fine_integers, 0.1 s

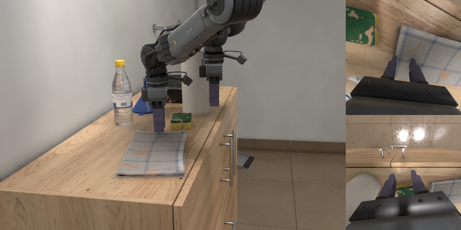R 80 -220 882, 0 0 -100, 1 100 0, 42. L 247 -97 838, 0 -1 -100, -1 100 -1, 34. Base. Camera 131 1029 1173, 6 -96 -26, -100 -6 -4
7980,-21995,88205,91,31389,-18,4236,24666,-9701,83782,167,-31383,93,3449,0,0,0

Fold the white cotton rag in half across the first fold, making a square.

7970,-21998,88202,93,31390,-13,4236,24718,-9701,82374,274,-31391,66,3448,-5,-2,0
